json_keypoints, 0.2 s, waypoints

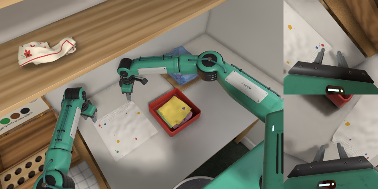R 730 49 59, -2 4 -100, -74 67 4, 43. L 716 296 61, -1 -3 -100, 79 62 -3, 43. Base. Camera 134 279 938, 52 -26 -81, -53 -84 -7
{"right": {"points": [732.1, 44.5, 178.9, 753.1, 27.6, 57.7, 706.3, 69.9, 60.2]}, "left": {"points": [717.5, 299.5, 181.2, 740.5, 315.2, 60.3, 691.1, 276.5, 62.2]}, "base": [0.0, 0.0, 0.000]}

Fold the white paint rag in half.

{"right": {"points": [724.7, 51.1, 178.2, 746.6, 31.1, 57.7, 700.2, 73.8, 58.7]}, "left": {"points": [710.3, 290.4, 180.3, 732.3, 311.4, 60.0, 687.6, 267.3, 60.6]}}
